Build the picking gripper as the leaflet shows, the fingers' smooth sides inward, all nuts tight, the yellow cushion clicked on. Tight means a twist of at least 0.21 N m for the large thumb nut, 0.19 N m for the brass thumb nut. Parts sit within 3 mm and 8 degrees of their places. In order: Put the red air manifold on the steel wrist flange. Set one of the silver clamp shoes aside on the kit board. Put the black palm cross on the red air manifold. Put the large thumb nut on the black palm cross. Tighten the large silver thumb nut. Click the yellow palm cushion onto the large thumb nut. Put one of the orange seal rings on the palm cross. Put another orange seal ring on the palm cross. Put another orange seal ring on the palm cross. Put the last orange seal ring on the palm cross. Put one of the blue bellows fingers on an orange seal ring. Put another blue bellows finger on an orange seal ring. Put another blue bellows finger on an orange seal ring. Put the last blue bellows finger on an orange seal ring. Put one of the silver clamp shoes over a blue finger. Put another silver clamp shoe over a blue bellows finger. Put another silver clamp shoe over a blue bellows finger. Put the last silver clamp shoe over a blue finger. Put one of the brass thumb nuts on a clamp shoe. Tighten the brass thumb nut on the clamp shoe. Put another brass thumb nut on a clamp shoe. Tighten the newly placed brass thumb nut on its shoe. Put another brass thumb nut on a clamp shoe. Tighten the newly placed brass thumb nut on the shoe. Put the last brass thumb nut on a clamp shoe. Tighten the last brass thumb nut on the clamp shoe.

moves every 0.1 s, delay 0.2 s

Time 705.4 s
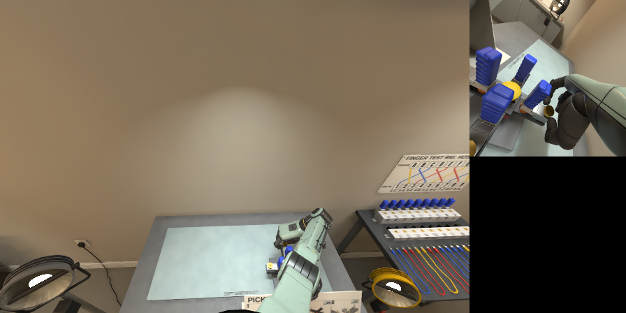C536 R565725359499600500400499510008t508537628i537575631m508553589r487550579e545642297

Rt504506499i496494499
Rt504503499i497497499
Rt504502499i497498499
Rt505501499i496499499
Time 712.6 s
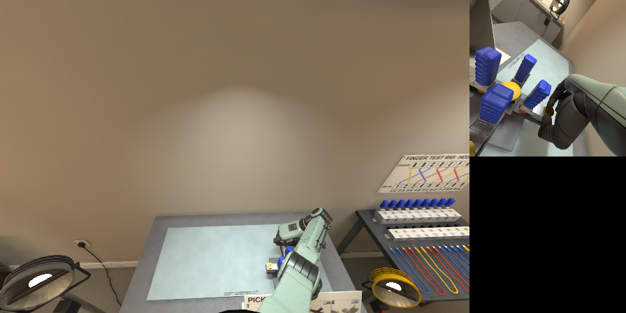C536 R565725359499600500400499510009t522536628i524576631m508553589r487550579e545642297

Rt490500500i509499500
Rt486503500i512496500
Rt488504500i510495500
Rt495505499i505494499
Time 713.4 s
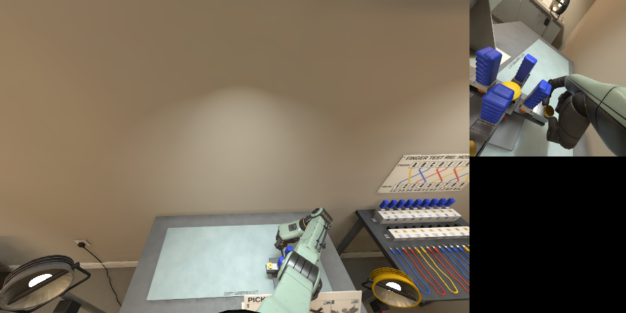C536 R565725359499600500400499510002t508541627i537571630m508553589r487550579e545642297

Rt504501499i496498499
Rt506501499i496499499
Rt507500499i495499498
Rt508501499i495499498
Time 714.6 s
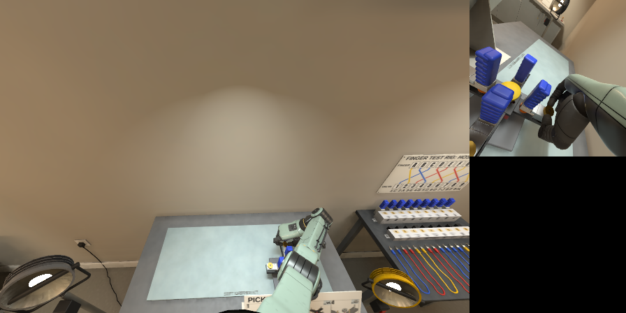C536 R565725359499600500400499510010t522536628i524577631m508553589r487550579e545642297

Rt488502500i512497500
Rt487504500i512495500
Rt493505501i507494500
Rt499505500i501494499
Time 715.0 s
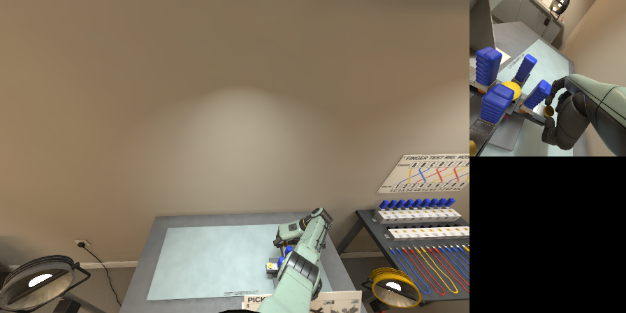C536 R565725359499600500400499510011t512535628i534577631m508553589r487550579e545642297

Rt503506500i496494499
Rt504506499i496494499
Rt504503499i497497499
Rt504502499i497498499
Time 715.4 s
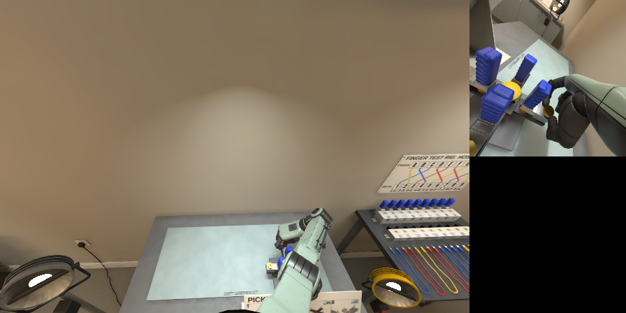C536 R565725359499600500400499510001t509542628i536570630m508553589r487550579e545642297

Rt505501499i496499499
Rt506500499i495499499
Rt507500499i494499499
Rt508501499i495499499
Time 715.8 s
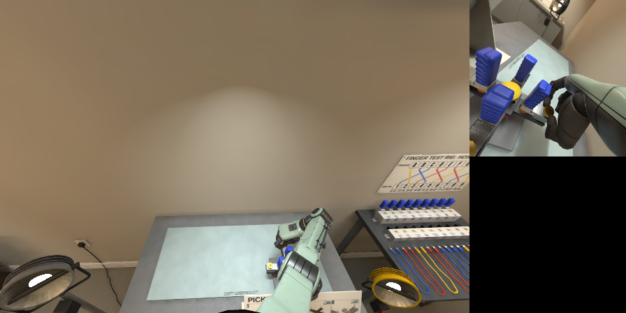C536 R565725359499600500400499510003t512541628i533572631m508553589r487550579e545642297

Rt508502498i495498498
Rt507502498i496497498
hold
Rt502498500i498501500
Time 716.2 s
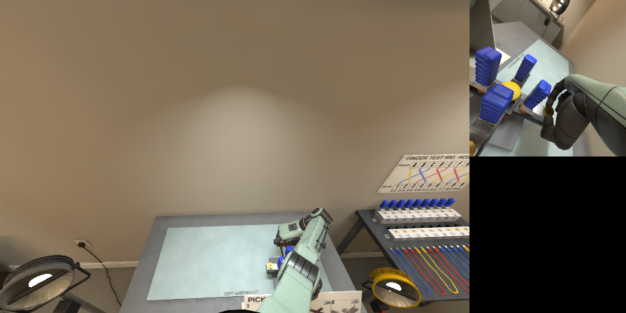C536 R565725359499600500400499510007t519538628i526575631m508553589r487550579e545642297

Rt501497500i499504500
Rt500497500i501504500
Rt495499500i506502500
Rt489501500i510498500
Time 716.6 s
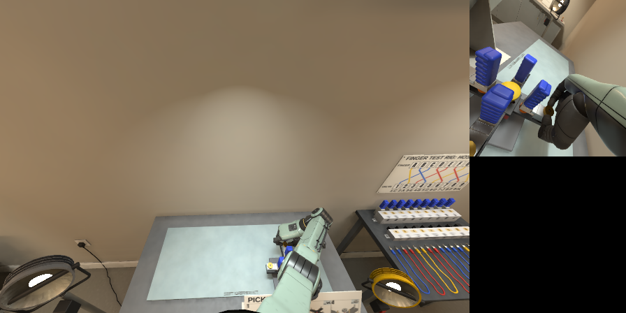C536 R565725359499600500400499510011t522535628i523578631m508553589r487550579e545642297

Rt486503500i512495500
Rt490504500i509494500
Rt496505500i503495499
Rt502506500i498494499
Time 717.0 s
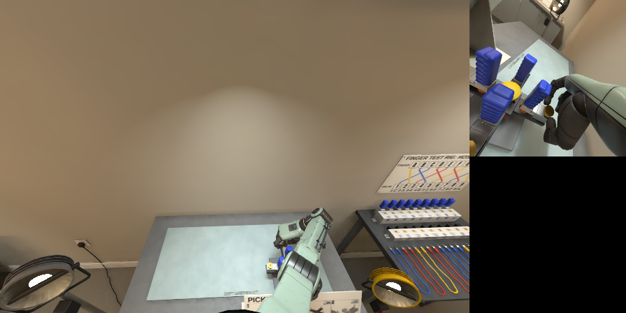C536 R565725359499600500400499510009t509536628i536576631m508553589r487550579e545642297

Rt504506499i496494498
Rt505504499i497496499
Rt504502499i497497499
R500500500t505501499i497498499
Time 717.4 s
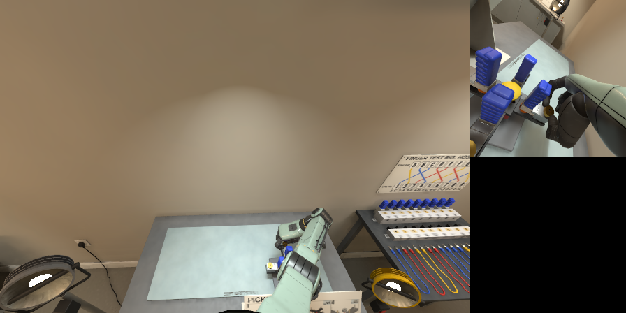C536 R565725359499600500400499510001t509542628i536570631m508553589r487550579e545642297

Rt506500499i496499499
Rt507500499i495499499
Rt507501499i494499499
Rt508502498i494498498
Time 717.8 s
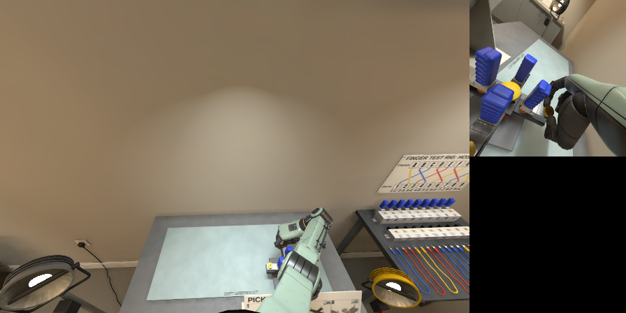C536 R565725359499600500400499510004t513540628i533572631m508553589r487550579e545642297

Rt507502498i495498498
Rt506502498
Rt503498500i498500500
Rt502497500i499503500
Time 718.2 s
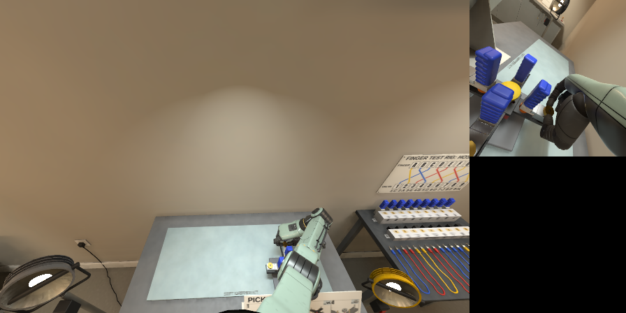C536 R565725359499600500400499510007t520538628i525575631m508553589r487550579e545642297

Rt501497500i500504500
Rt497498500i503503500
Rt491500500i508500500
Rt487502500i512496500
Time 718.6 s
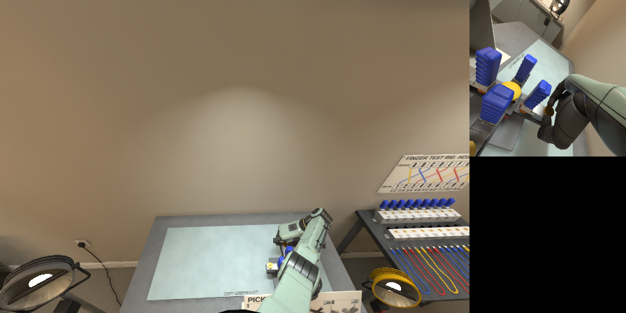C536 R565725359499600500400499510012t522535628i524579631m508553589r487550579e545642297

Rt487504500i511494500
Rt494505500i506494499
Rt500506500i500494499
Rt504506499i496494499
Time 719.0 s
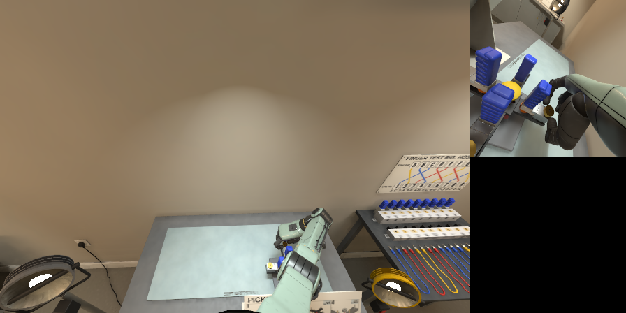C536 R565725359499600500400499510008t508537628i538575631m508553589r487550579e545642297

Rt505505499i496495499
Ri497497499
Rt504501500i497498499
Rt505501499i496499499
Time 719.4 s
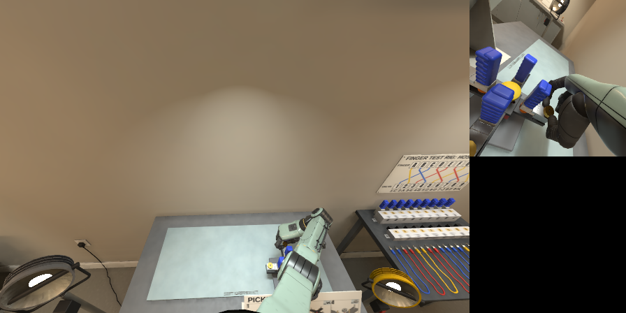C536 R565725359499600500400499510001t510542628i535570631m508553589r487550579e545642297

Rt507500499i495499499
Rt507500498i494499498
Rt508501498i494498498
Rt508502498i495498498
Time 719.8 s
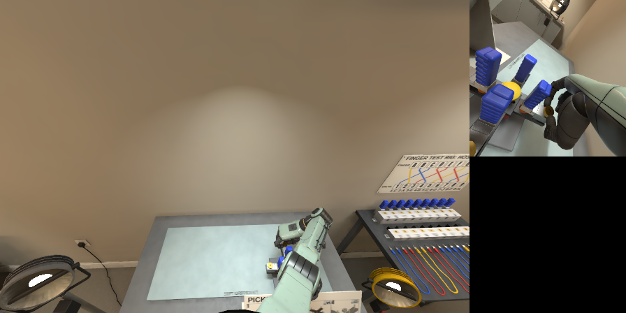C536 R565725359499600500400499510005t514539628i531573632m508553589r487550579e545642297

Ri496497499
Rt503498500i497500500
Rt502498500i499502500
Rt501497500i500504500
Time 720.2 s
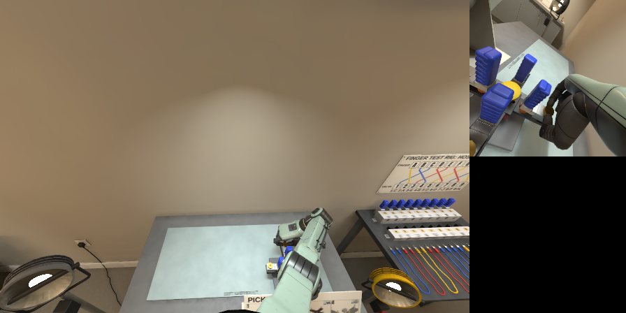C536 R565725359499600500400499510008t521538628i524576631m508553589r487550579e545642297

Rt499498499i502503499
Rt494499500i507501500
Rt488501500i511498500
Rt487503501i512495500
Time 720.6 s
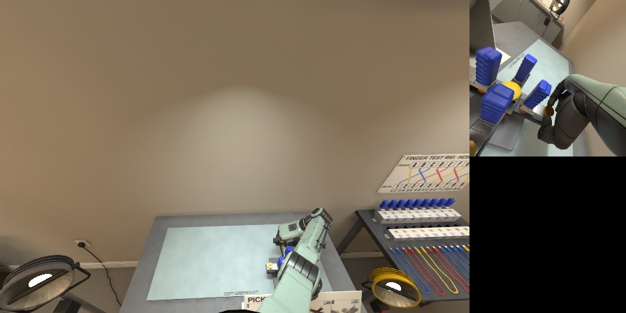C536 R565725359499600500400499510013t521534628i525579631m508553589r487550579e545642297

Rt491504500i508494499
Rt498505500i502494499
Rt502506499i497494499
Rt504507499i495494499
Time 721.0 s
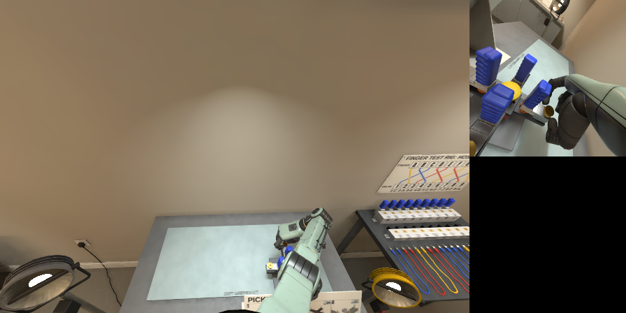C536 R565725359499600500400499510007t507538628i538574631m508553589r487550579e545642297

Rt504504499
Rt504502499i497498499
Rt505501499i497498499
Rt506501499i496499499
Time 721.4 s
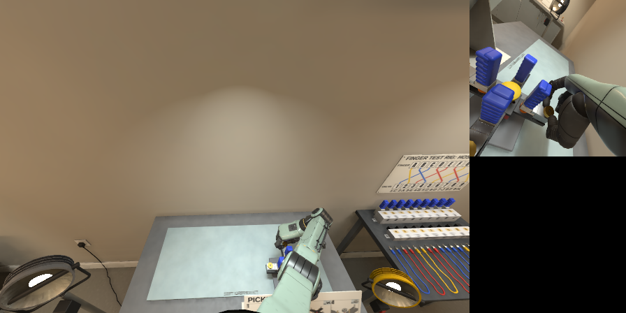C536 R565725359499600500400499510001t510542628i535570631m508553589r487550579e545642297

Rt507500499i495499498
Rt508501499i494499498
Rt508501499i494498499
Rt507502499i495497499
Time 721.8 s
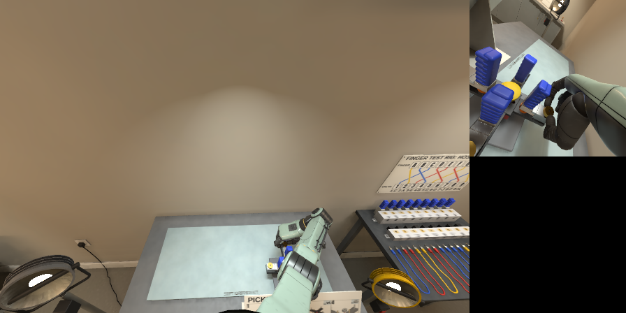C536 R565725359499600500400499510005t515539628i530573631m508553589r487550579e545642297

hold
Rt503499499i499501499
Rt502497499i500504499
Rt501497499i501504499
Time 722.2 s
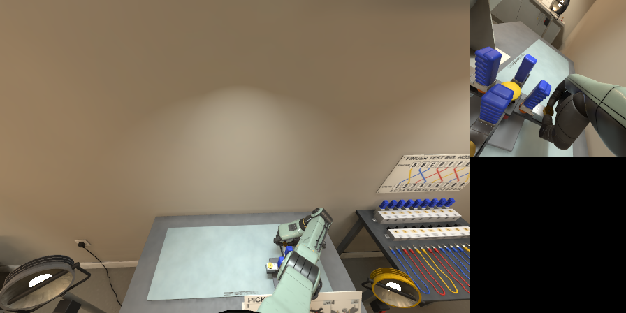C536 R565725359499600500400499510008t521537629i524575631m508553589r487550579e545642297

Rt496498500i504502500
Rt490501500i509499500
Rt486503500i512496500
Rt488504500i510495500
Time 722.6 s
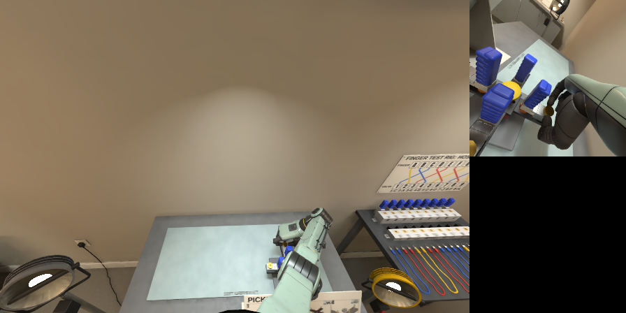C536 R565725359499600500400499510013t520534628i527579631m508553589r487550579e545642297

Rt495505500i505494500
Rt501506500i499494500
Rt504506500i496493499
Rt505504500i496495499
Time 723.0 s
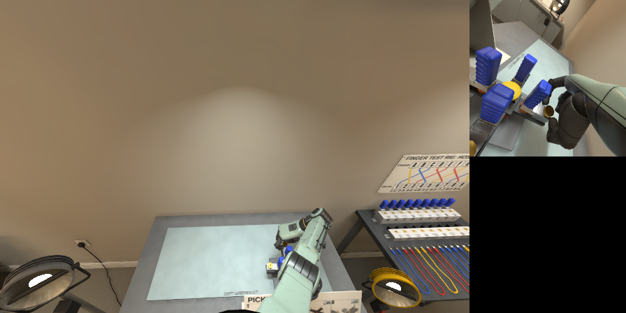C536 R565725359499600500400499510005t507539628i538573631m508553589r487550579e545642297

Ri497497499
Rt504501499i496498499
Rt506501499i496499499
Rt507500499i495499498
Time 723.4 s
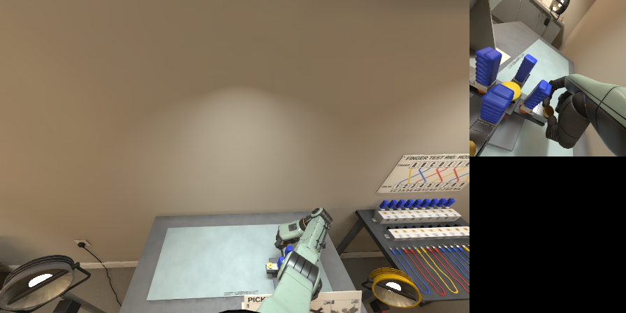C536 R565725359499600500400499510001t510542628i535570631m508553589r487550579e545642297

Rt508501499i495499498
Rt508501498i494498498
Rt508502498i495498498
Ri496497498
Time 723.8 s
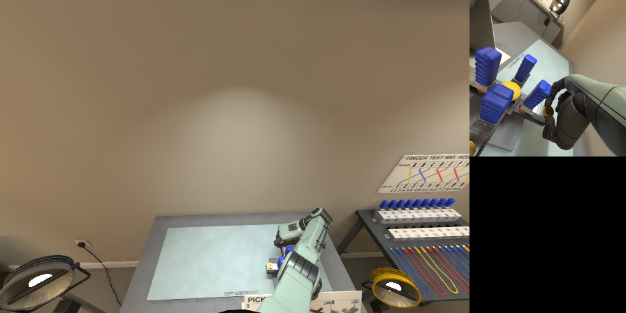C536 R565725359499600500400499510006t516538628i529574631m508553589r487550579e545642297

Rt503498500i497500500
Rt502498500i499503500
Rt501497500i500504500
Rt498498499i503503499
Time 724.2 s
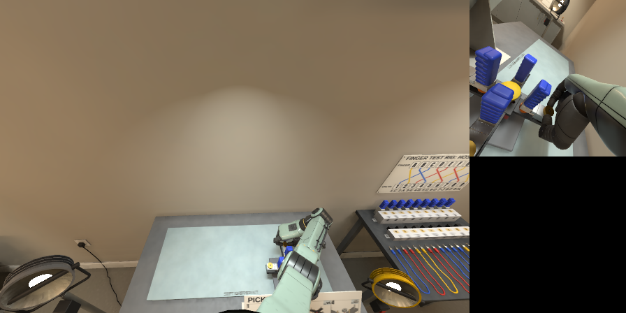C536 R565725359499600500400499510009t522536628i523576631m508553589r487550579e545642297

Rt492499500i507500500
Rt488502500i512497500
Rt487504500i512495500
Rt492505500i507494500
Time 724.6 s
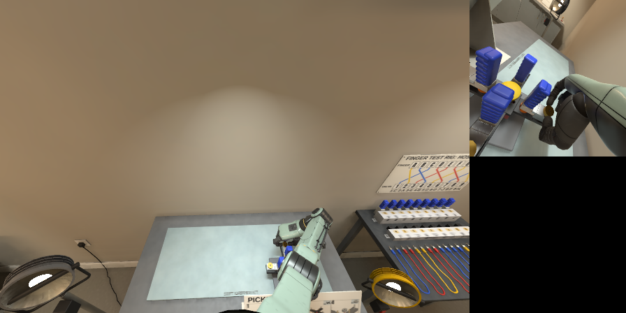C536 R565725359499600500400499510013t517534628i529579631m508553589r487550579e545642297

Rt499505500i501494499
Rt503506500i496494499
Rt505506499i496494499
Rt504503499i497497499
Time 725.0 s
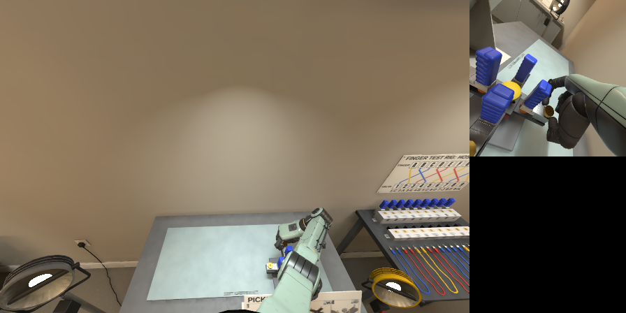C536 R565725359499600500400499510003t508540628i538572631m508553589r487550579e545642297

Rt504502499i497498499
Rt505501499i496499498
Rt506500499i495499499
Rt507500499i495499499
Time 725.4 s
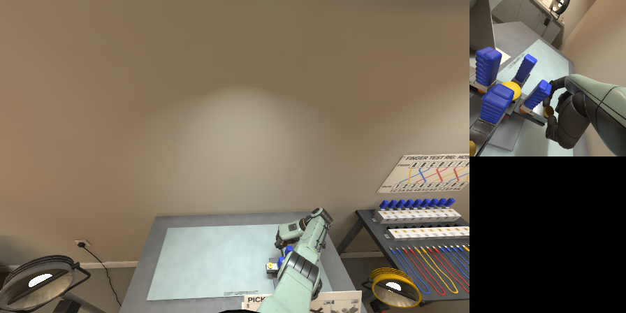C536 R565725359499600500400499510002t511541628i534571631m508553589r487550579e545642297

Rt508501499i495498499
Rt508502498i495498498
Rt507502498i495497498
hold
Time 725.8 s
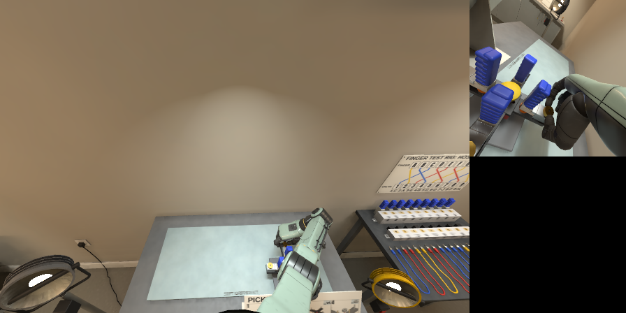C536 R565725359499600500400499510006t517538628i528574631m508553589r487550579e545642297

Rt503501499i499498499
Rt501499499i500502499
Rt501497500i500504500
hold
